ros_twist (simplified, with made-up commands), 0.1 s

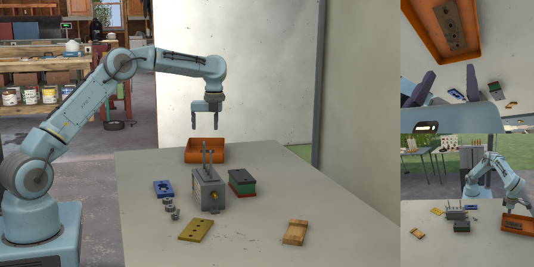R 642 231 926, 0 1 -100, 95 -30 -1, 64. Camera 284 -1227 1292, 20 95 -25, 98 -21 -2

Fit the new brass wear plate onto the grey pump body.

twist: {linear: {x: -0.053, y: -0.195, z: 0.112}, angular: {x: 0.00, y: 0.00, z: -0.08}}
gripper: {position: 0.064}
